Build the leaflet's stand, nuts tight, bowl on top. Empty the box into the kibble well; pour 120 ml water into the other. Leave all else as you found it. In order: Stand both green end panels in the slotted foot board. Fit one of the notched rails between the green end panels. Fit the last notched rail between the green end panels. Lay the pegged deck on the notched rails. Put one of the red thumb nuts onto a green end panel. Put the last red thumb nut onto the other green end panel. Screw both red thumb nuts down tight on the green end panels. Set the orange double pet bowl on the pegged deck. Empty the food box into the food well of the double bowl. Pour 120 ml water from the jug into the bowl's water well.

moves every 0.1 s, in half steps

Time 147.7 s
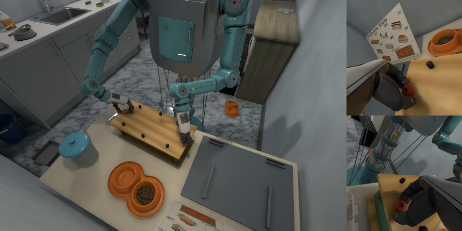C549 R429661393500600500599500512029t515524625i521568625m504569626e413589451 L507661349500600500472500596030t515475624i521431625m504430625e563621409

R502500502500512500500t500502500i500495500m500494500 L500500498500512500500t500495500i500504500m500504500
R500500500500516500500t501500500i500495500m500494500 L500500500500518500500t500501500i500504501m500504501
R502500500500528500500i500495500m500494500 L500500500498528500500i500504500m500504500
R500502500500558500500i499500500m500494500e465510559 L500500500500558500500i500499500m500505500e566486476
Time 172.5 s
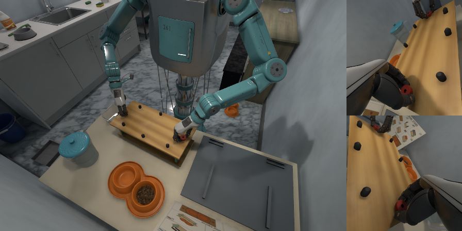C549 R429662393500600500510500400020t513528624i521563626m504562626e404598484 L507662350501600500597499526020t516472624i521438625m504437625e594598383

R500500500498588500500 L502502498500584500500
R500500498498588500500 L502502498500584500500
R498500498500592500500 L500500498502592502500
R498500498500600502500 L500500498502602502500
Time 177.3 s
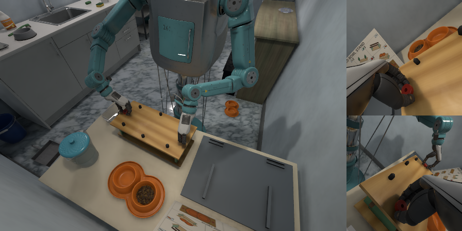C549 R429662393499600500591501458021t513527624i521564625m504562625e404590465 L507662349501600500527500596021t516472624i521435626m504437625e580615401

R500500500500552498500t505527491i499483494m500490496 L500500498500552502500
R500500500500554500500 L500500500500552502500
R500500500500550500500t505520494i499488496m500493497 L500500500500550500500
R500500500500530500500t505522494i499487496 L500500498500532500500
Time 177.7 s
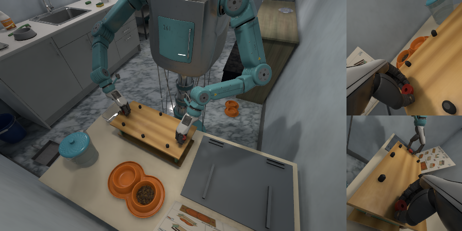C549 R429662393500600501570501428020t513527624i521563625m504562625e401591474 L507662349500600499560500580021t515472624i521435626m504437625e590609395

R500500500500512500500t505520494i500488496
Rt504519494e496494500
hold
hold
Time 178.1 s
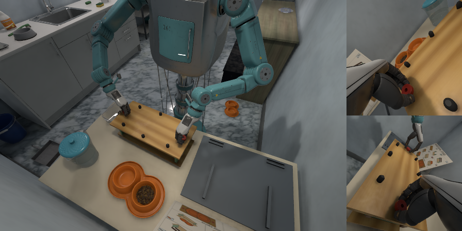C549 R429662393500600501568501426020t514527624i522564625m504561625e400590475 L507662349500600500561500579021t515472625i521435626m504437625e591608394

R500500502500526500500t504523493i499485495m501493497 L498500500500526500500
R500500502500554500500t504525492i498484495m501492497 L498500500500554500500
R502500502500564500500t505527491i498483494 L500500500500564500500
R502500500500564500500m500491496 L500500500502566500500
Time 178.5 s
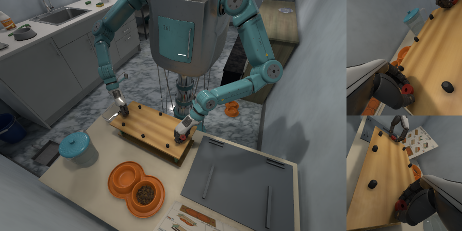C549 R429662393500600501537501407020t513528624i521564625m504562625e400591479 L507662349500600500586500552021t515472624i521435626m504437625e594601387

R502500500500566500500t506526491 L500500502502566500500
R502500500498566500500 L502500500500566500500
R500500500498566500500 L502500500500564500500
R500498500500562502500 L502500500500560500500
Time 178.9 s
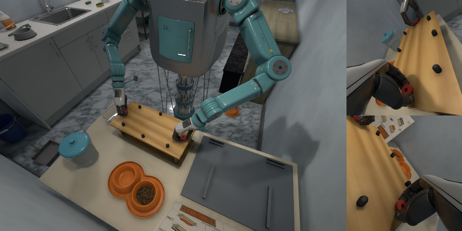C549 R429662393500600500490500400020t513528624i521564625m503562625e406599484 L507662349500600500600500507021t515472624i521435626m504437625e593592377

R498498500500540502500 L500500500500540500500
hold
R500498500500504500500 L500500502
hold
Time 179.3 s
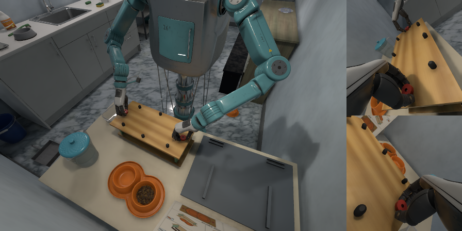C549 R429662393500600500478500402020t512528624i521564625m503562625e409603485 L507662349500600500600500495021t515472624i521435626m505437625e591591376

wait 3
L500500502
R502498502
hold
L500500502
hold
Rt508526491i499482493
R500498502500512500500t508529489i499480492m501489495 L500500502500514500500t503470488i499521492m500509496
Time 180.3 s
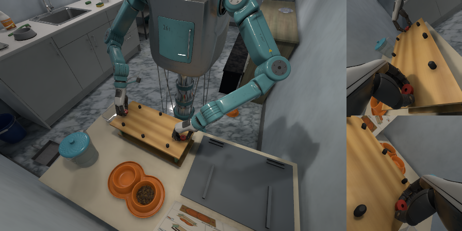C549 R429662393500600500477500403020t513528624i521564625m503562625e409603485 L507662349500600500600500494021t515472624i521435626m504437625e591591376

R500498502500530500500t508530489i499479492 L500500502500540500500t503469488i499522492
R502498502500544500500 L502500502500558500500
R502498502500550500500 L502500502500564500500
R502498502500552500500 L502500502500564500500
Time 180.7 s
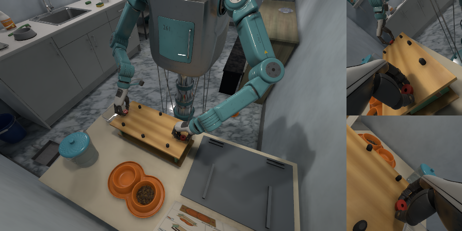C549 R429662393500600500448500414019t512528624i522563625m503562625e415608484 L507662349500600500589500454020t515471624i522435626m504437625e585592373

R502498502500552502500 L500500502500564500500t503476492i499517494m501507498
R502498502500540502500 L500500502500566500500t502478493i499516495m501506498
R500498502500520500500t511530489 L502500502500566498500t503476492i499517494
L502500502500550498500t503473490i498519493m500508496
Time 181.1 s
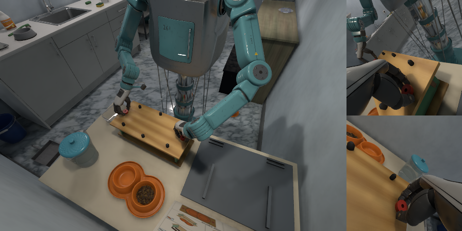C549 R429662393500600500431500428019t510528624i523562625m503562625e422612481 L507662349500600500558500419020t515472624i522435626m504437625e572592369

Rt513531489m501488495 L500500500500524500500t504471489i498521492m500509496
Lt504469488
Lt503472490i498520493m501508497
Lt502478493i498516495m501506498
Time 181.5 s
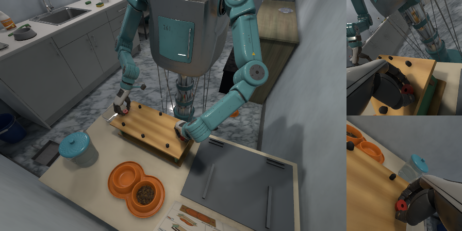C549 R429662393500600500431500428019t511528624i523563625m504562625e422612481 L507662349500600500553500415020t515471624i522435626m504437625e568591368

Rt513531488i497480491 L500500502498496500500t501489497i499508498m500503499
L500500500498492500500t500499500i501500500m499500500
L500500500500480500500t500501500i501499500m500499500
L500500500500466500500t500501500i500499500m500498500
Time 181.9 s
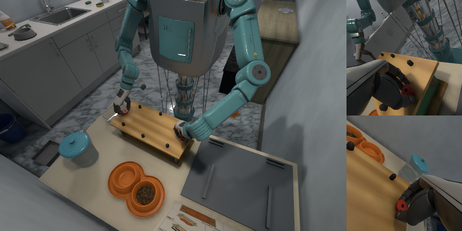C549 R429662393500600500431500428020t512528624i520563625m503562625e422612481 L507662349500600500562500422024t514474625i522434626m503436625e571592369

L502502500500444500500t501501500i500498500m500498500
L502502500500418500500t501502500i500497500m500497500e578500521
L502500502500404500500t501505500i500493500m500494500
L500502502500400500500i499493500
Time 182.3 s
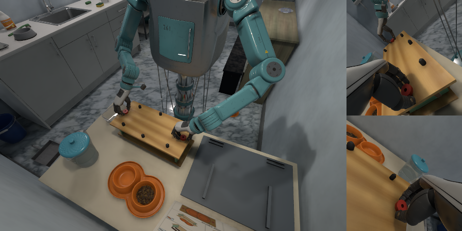C549 R429662393500600500431500428020t512528624i520563625m503562625e422612481 L508662349501600500596499471032t515477625i522430626m503431625e585592373

L498502502500402502500t500502500i499494500m501496500e561520547
L496500502498402502500i498495500e539556575
L500500502498402500500e518574589
L502500498498398500500i499500500
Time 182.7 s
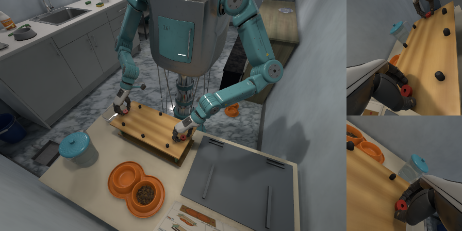C549 R429662393500600500431500428020t513528624i520563625m503561625e422612481 L507662350500600500591499541037t515478625i520425625m504428625e594601386

L502500496498396500500i501503500
L500500496498394500500
L502500498500394500500
L502500500500394498500i500501500
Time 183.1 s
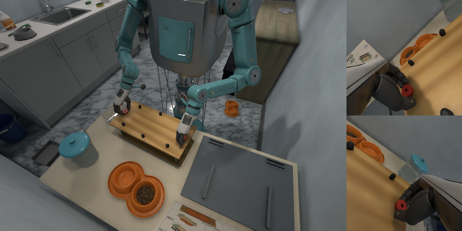C549 R429662393500600500431500428020t514528625i520564625m503561625e422612481 L507662349499600500545500589035t515478625i521428625m504428625e584616404

R502498500 L502502500500396498500
L500502502500396498500e398522528
L500500504500412498500e425502489
L500498502500450496500
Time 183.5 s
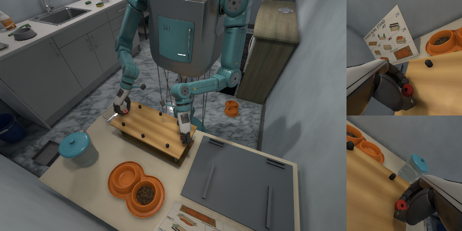C549 R429662393500600500431500428020t515528625i519564625m503561625e422612481 L507662349499600500471500596035t515478625i521428625m504428625e565621411

hold
hold
hold
R502498500500524500500e513506485 L498502498500504500500t500494500i500505500m500505500
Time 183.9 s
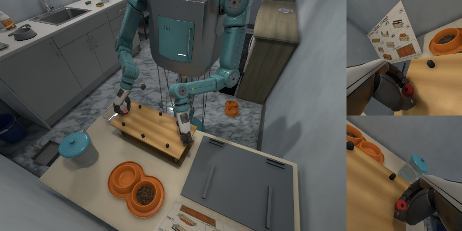C549 R429662393500600500430500429020t515528625i519564625m503561625e422612481 L507662349500600500468500595035t515478625i521429625m504428625e563621410

R502498500500544500500 L498502496500510500500
R502498500500552502500 L500502496500512500500t500494500i500505500m500505500
R502498502500550502500 L502500498500512500500t500494500i500505500m500505500
R500498502500532500500 L502500500500516500500t500499499i500505500m500505500
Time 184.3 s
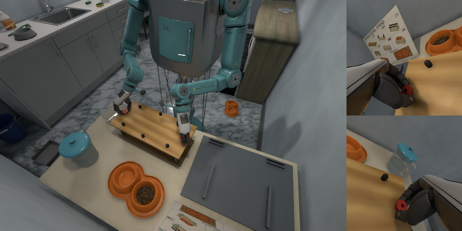C549 R429662393500600500410500456020t511528624i520563625m504562625e430615475 L507662349500600500477500597024t515474625i521435626m504435626e565621409

R500498502500514500500 L500502500500524500500i500503500m500505500
L500502500500538500500t500490498i500504499m500502499e545490484
L500500502500548500500t501477493i499511496m500504497
L500500502500552502500t502467488i499518493m500508496
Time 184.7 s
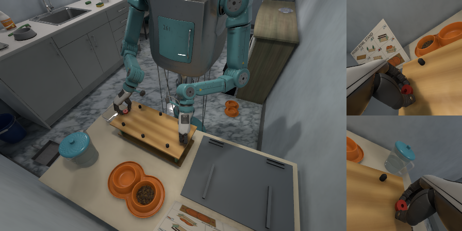C549 R429662393500600500409500459020t511528624i520563625m504562625e431615474 L507662349500600500506500600021t516472624i521436625m504436625e573619406

L502500500500552502500t502467487i499520492m500510496
L502500498500554500500
L502500498500554500500m501510496
L502500498500554500500
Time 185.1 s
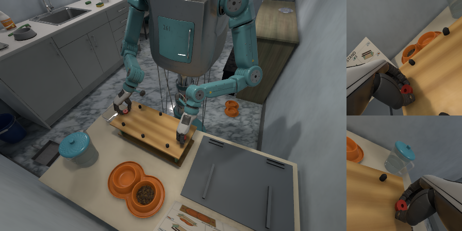C549 R429662393500600500409500459020t512528624i520563625m504562625e431615474 L507662349500600500544500590019t517471624i521437625m504436625e584614401

L502500498500550500500
L502500498500530500500
hold
hold
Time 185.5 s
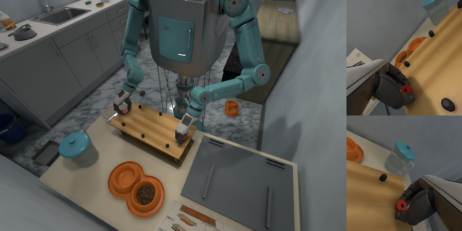C549 R429662393500600500409500459020t512528624i520563625m504562625e431615474 L507662349500600500560500580019t517471624i522437625m504436625e589610396

R500498502500498500500t510524492i500484494m501491496 L500500498500528500500t500469488i499518493
R500498500500496500500t504508499i500495499m500497499 L500500498500554500500t500470489
R500498500500494500500t500499500i500501500m500501500 L500500500500566502500t500471489i499517493m501509496
R500498500500494500500t500499500i499501500m500501500 L500500500500566502500i498517494
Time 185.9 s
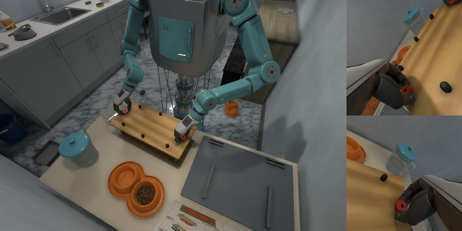C549 R429662393500600500411500455023t511526625i520565625m503563626e430615475 L507662349500600500585500552019t517471624i522437625m504436625e594603389

Rt500499500i499502500m500502500 L500500500500566500500t499472490i498516494
Rt500498500i500502500m500502500 L500500500500566500500t499473490
Rt501495500i500505500m500507500 L500500500500566500500t498473490m500508497
Rt502495500i501507500m500507500 L498500500500562502500
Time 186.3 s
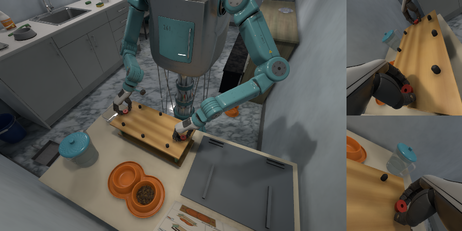C549 R429662393500600500411500454031t512523625i520569625m504568626e430615475 L507662349500600500600500508019t519471624i521436625m504437625e594594379

Rt503497500i501504500 L498500500500540502500
Rt503500500i501501500 Lt494473490
L498498502500504500500
Lt492473490
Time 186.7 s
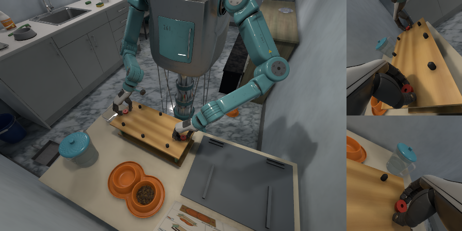C549 R429662393500600500411500454035t515522625i521572625m503572626e430615475 L507662349500600500600500496019t521471624i520436625m504438625e592593377

Rm501500500
Lt491473490
hold
R500502502
Lt490473490
hold
